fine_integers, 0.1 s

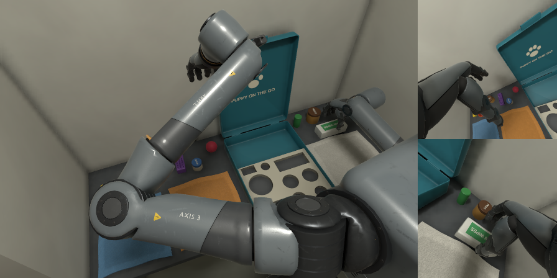R 515 -372 75, 0 0 -100, 99 -14 0, 67, tips 17 5 124, 27 89 125, 6 89 125, -16 89 121. L 525 159 481, 0 0 -100, -100 0 0, 96, tips 17 13 122, 29 -106 123, 6 -107 125, -18 -107 121. Base. Camera 6 382 930, 61 -23 -76, -44 -89 -9
51518,-37233,7474,-23677,-20575,6,6733,1669,502,12377,2738,8861,12471,560,8910,12457,-1637,8918,12134,52481,15887,48110,22219,-22198,-11,9600,1694,1267,12195,2906,-10599,12348,560,-10691,12459,-1799,-10701,12100,0,0,0

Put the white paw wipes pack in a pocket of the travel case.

51526,-37232,6969,-23684,-20574,4,6785,1678,466,12375,2731,8884,12469,560,8952,12458,-1671,8894,12135,52487,15902,48102,22217,-22197,-10,9600,1694,1267,12195,2906,-10599,12348,560,-10691,12459,-1799,-10701,12100,3,0,0
